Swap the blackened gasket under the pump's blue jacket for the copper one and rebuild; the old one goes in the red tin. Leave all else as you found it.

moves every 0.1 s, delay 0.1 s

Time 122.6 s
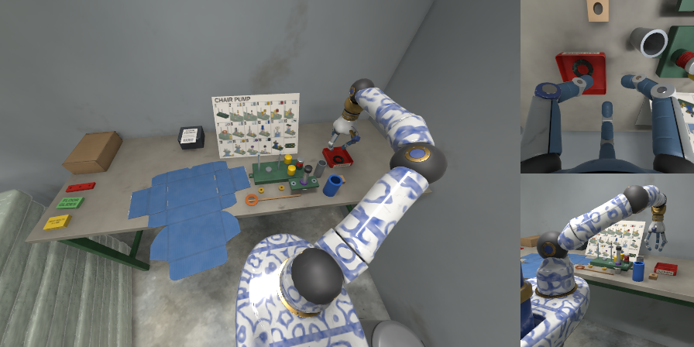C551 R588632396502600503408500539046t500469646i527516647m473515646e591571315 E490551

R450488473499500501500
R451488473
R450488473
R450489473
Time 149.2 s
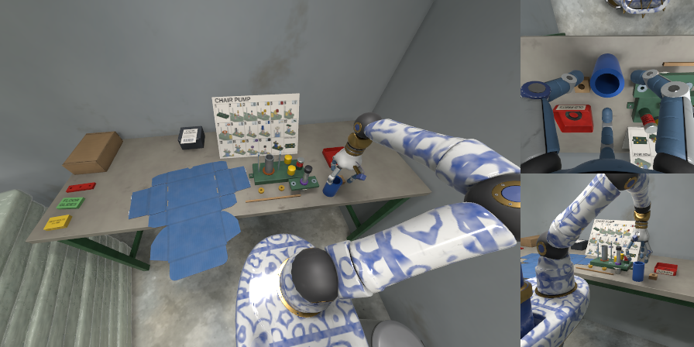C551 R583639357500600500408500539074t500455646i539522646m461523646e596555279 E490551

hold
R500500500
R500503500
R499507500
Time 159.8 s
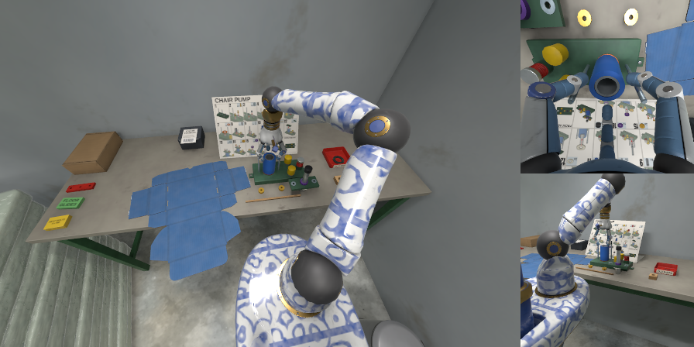C551 R514630383500600500408500539057t500464647i531518647m468518647e564554320 E490551

R512462493t500502500i498499500m502499500
R524476486i496498499m504498499e508485475
R534488480t500509498i490494497m511494497
R542495476t500501500i499500500m501499500
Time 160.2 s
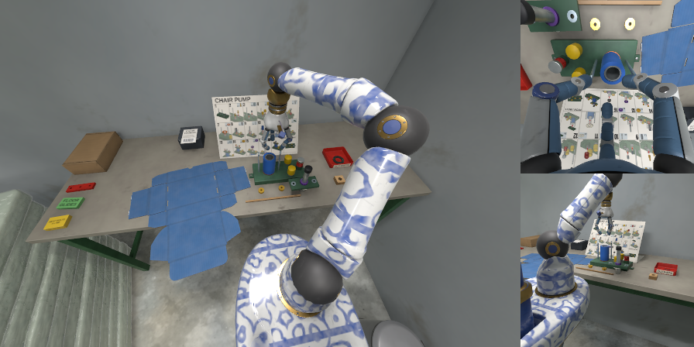C551 R520614380500600500408499539049t500467646i528516646m472516646e565548312 E490551

R546499475t500506498i493496498m507496498
R547501474t500498501i504502502m496502502
R545502474t500498501
R538508478499500499500
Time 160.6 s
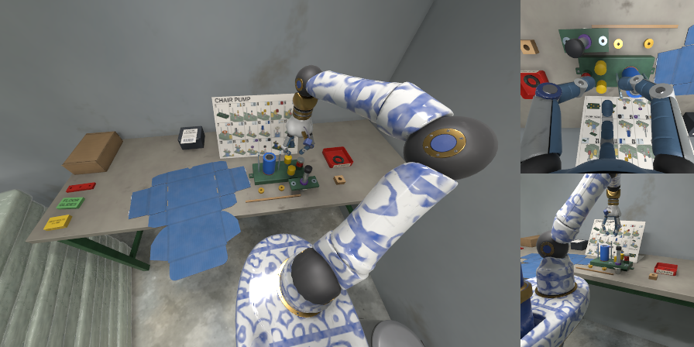C551 R538613369499600501408499539037t500472645i522513645m478513645e574543296 E490551

R529515483
R518519491
R508519496
R502513499
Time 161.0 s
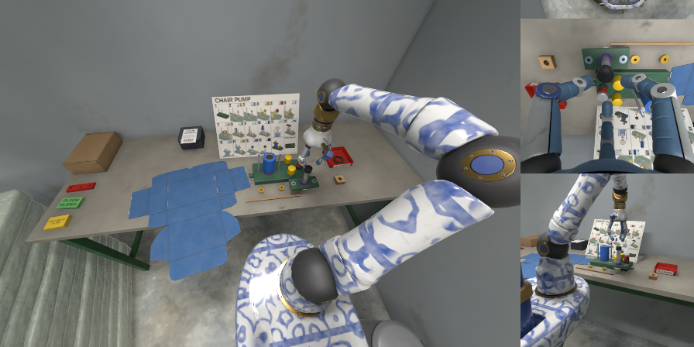C551 R551619361500600500408500539045t500469646i526515646m474515647e580543286 E490551

hold
hold
hold
R499502499501499500500
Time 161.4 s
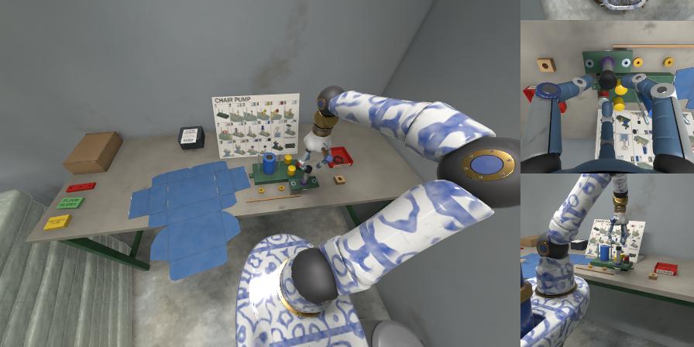C551 R552622361500600500408500539045t500469646i526515646m474515647e581544287 E490551

R499507498501498500500
R499515498
R500523500
R500525500
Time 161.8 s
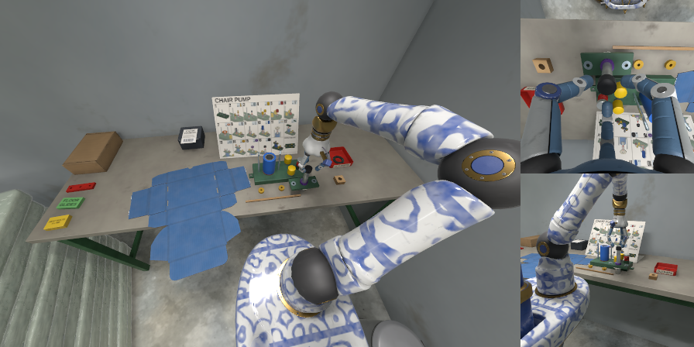C551 R551627361500600501407500537045t500469646i526515646m474515647e582544287 E490551

R500523500
R500517500
R500511500
R500505500
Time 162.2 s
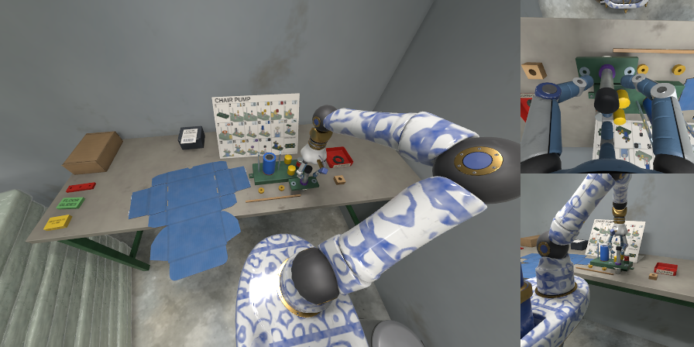C551 R552636361500600501407500537045t500469646i526515646m474515647e583546290 E490551

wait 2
Rt500502500i498499500m502499500
Rt500505500i496498500m504498500
hold
Rt500505500i496498500m504497500
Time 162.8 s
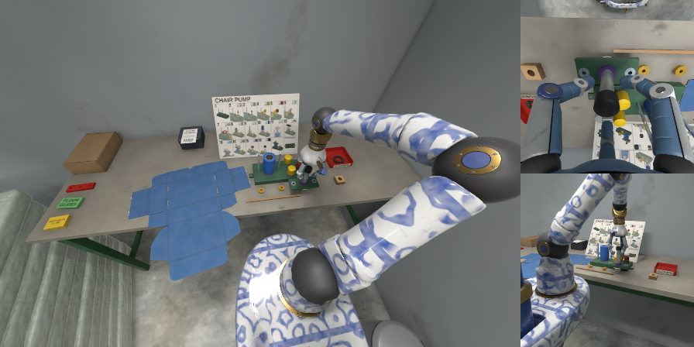C551 R552636361500600501407500537039t500472646i524514646m476514647e583547290 E490551

Rt500505500i496498500m504497500
Rt500505500i496498500m504497500
Rt500505500i496498500m504498500
Rt500505500i496498500m505498500
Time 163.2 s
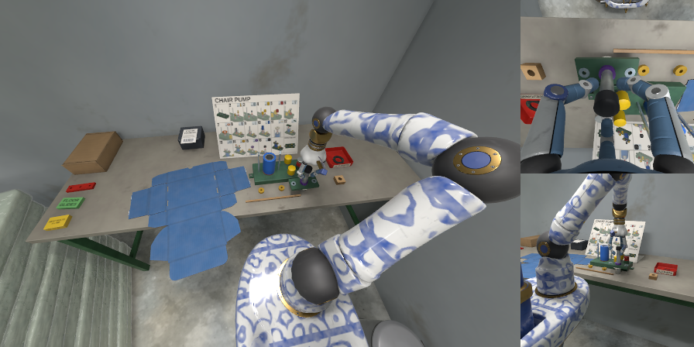C551 R552636361500600501407500537029t500478646i520512646m480511647e583547290 E490551

Rt500505500i496498500m505498500
Rt500505500i496498500m505498500
Rt500499500i496497500m505497500
Rt500499500i496497500m500500499
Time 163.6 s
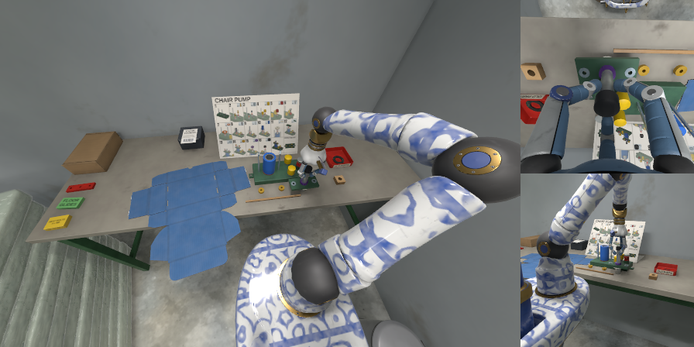C551 R552636361500600501407500537020t500483647i516509647m485509647e583547290 E490551

Rt500502499i500499500m502498499
Rt500511496i491495495m512493494
Rt500516493i483490489m520488489
Rt500516492i481489488m521488487
Ri482490489
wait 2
R500497500
R500494500
R500488500t500516492i481490488m521487486
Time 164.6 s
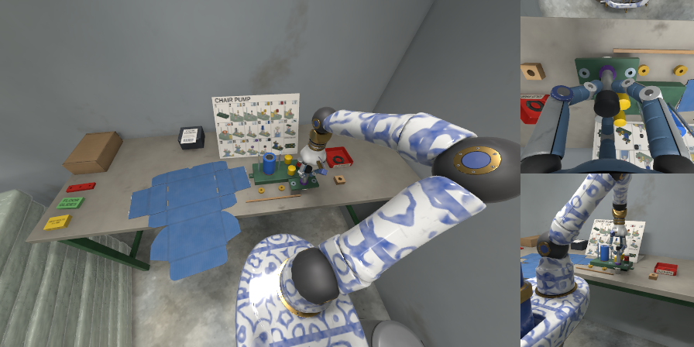C551 R551636361500600501407500537016t500484646i513508646m486509647e583547290 E490551

R499479500t500518491i478488486m524486484
R495465502t500520490i476487484m526484482
R489451505t500521489i475486483m527484481
R480450511
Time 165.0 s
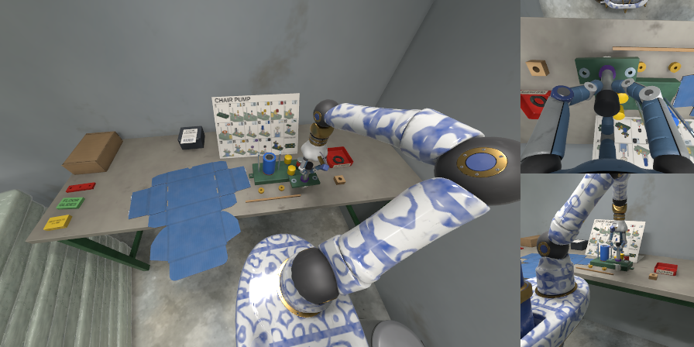C551 R551629361500600501407500537016t500484646i513508646m486509647e582545288 E490551

R472454516t500520488
R467458519499501500500
R465459520
R466461519
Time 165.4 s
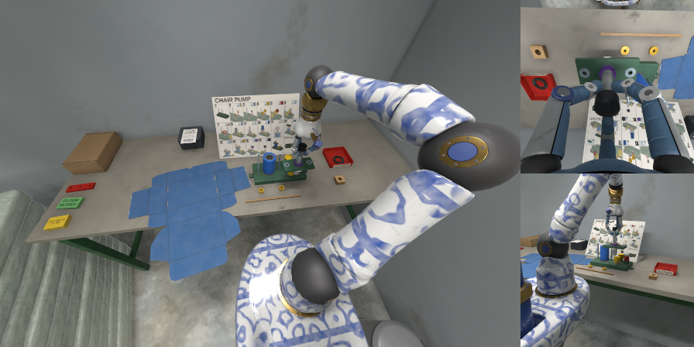C551 R540610367500600500407500538015t500485646i513508646m486509647e573542293 E490551

R467461519
R466461519
R467463519
R471472517
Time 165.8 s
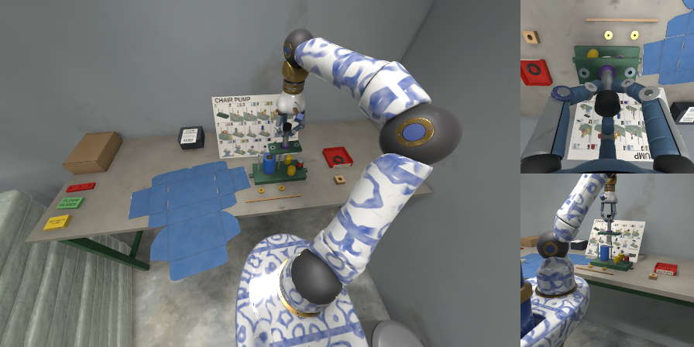C551 R526594376500600499407501538015t500485646i513508646m486509647e563542305 E490551

R476485514501501501500
R484504509i475487482m527483480
R491521506
R496527503
